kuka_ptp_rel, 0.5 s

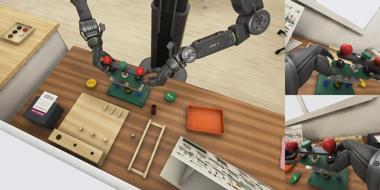R joints 16 46 -48 109 40 -22 70, 470 -72 170, 3 82 -57, 100 -3 0, 22, tips 12 15 104, 12 64 105, 5 36 62, -8 34 55, -18 33 50. L joints 6 45 -45 111 -13 -17 125, 462 83 167, 26 -88 -41, -96 -28 -1, 20, tips 13 -17 105, 13 -63 106, 5 -36 62, -8 -34 56, -18 -33 50. Torso joints 822. Base. Camera 850 268 798, -43 -22 -87, -41 91 -3

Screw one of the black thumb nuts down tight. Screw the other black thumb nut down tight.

R: PTP_REL {A1 -0.30, A2 -0.14, A3 0.32, A4 0.03, A5 -0.35, A6 -0.16, A7 0.22}
R: GRIP(0.0)
R: SET_thumb({thumb_x 4.1, thumb_y 33.8, thumb_z -14.4})
R: SET_index({index_x 5.7, index_y -33.6, index_z -14.8})
R: SET_middle({middle_x 0.1, middle_y -0.1, middle_z -3.8})
R: SET_ring({ring_x 0.0, ring_y 0.0, ring_z -1.8})
R: SET_little({little_x 0.8, little_y 0.0, little_z -2.5})
L: GRIP(20.3)
